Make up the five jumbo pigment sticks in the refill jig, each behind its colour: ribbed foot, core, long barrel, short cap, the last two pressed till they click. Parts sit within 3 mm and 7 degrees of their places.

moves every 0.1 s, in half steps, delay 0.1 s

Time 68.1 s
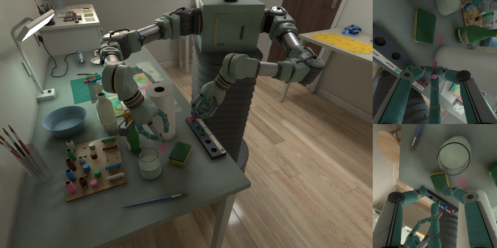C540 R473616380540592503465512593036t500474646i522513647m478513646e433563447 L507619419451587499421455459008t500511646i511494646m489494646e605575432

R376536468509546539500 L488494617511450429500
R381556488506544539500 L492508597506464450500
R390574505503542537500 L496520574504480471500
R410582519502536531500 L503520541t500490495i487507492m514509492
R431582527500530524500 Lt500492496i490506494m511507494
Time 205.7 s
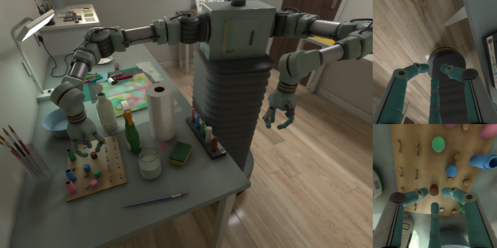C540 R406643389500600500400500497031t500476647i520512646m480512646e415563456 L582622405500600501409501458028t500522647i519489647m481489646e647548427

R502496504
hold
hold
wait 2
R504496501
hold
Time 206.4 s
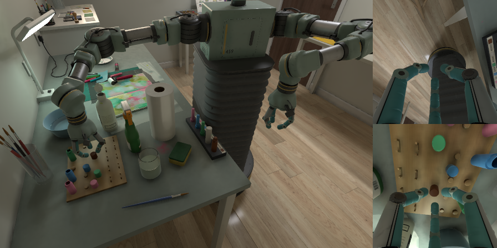C540 R406643389500600500400500497031t500476647i520512646m480512646e415563456 L582622405500600501409501458028t500522647i519489647m481489646e647548427

hold
hold
R502508504
R502522504
R502528504
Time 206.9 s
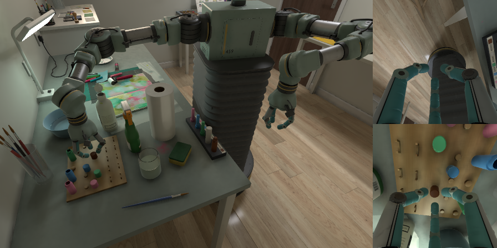C540 R406644389500600500400500497031t500476647i520512646m480512646e415563456 L582622405500600501409501458028t500522647i519489647m481489646e647548427

R500524503
R500514503
hold
hold
Rt500505500i497498500m503498500
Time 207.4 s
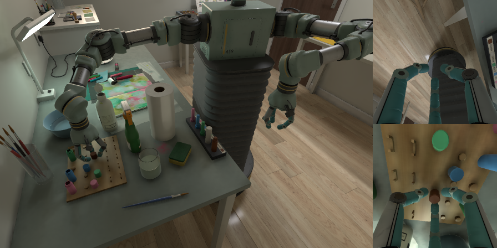C540 R406649389500600500400500497031t500476647i520512646m480512646e415565455 L582622405500600501409501458028t500522647i519489647m481489646e647548427

Ri496498500m504498500
Rt500505500m504498500
Rt500505500i496498500m504498500
Rt500505500i496498500m504498500
Rt500505500i496498500m504497500
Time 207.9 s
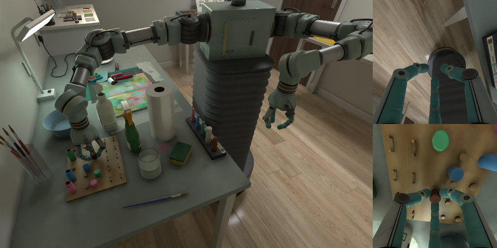C540 R406649389500600500400500497020t500483647i516510647m484510647e415565455 L582622405500600501409501458028t500522647i519489647m481489646e647548427

Rt500502499i498498499m503498499
Rt500506497i493495496m508495496
Rt500510494i488492493m513492492
Rt500512494i487492492m514492492
Ri487493493
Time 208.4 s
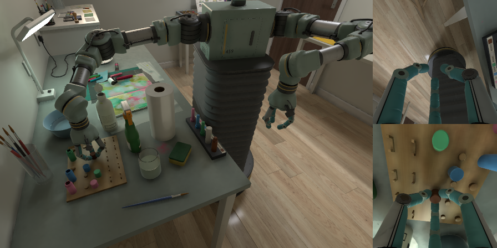C540 R406649389500600500400500497017t500485646i515508646m486509646e415565455 L582622405500600501409501458028t500522647i519489647m481489646e647548427

Rt500510495m512492493
hold
hold
R508478496
R519458487500496500500
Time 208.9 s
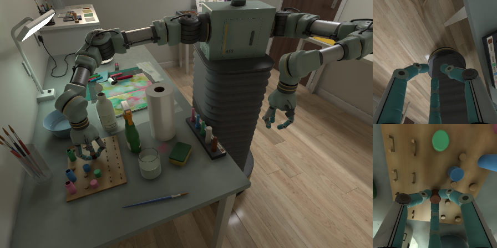C540 R406648389500600500400500497017t500485646i515509646m485509646e415565455 L582622405500600501409501458028t500522647i519489647m481489646e647548427

R541440470500492500500
R563434457500486500500
R587428444500480500500
R601424442500476500500
R613424445500472500500
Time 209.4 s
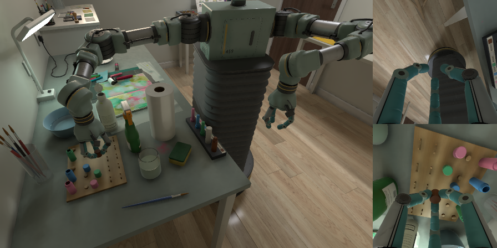C540 R419636380500600500401500487017t500485646i515509646m485509646e417563451 L582622405500600501409501458028t500522647i519489647m481489646e647548427

R619430455500470500500
R627438470500468500500
R633446487500466500500
R637460505500464500500e527482458 Le498502499
R638472520500464500500
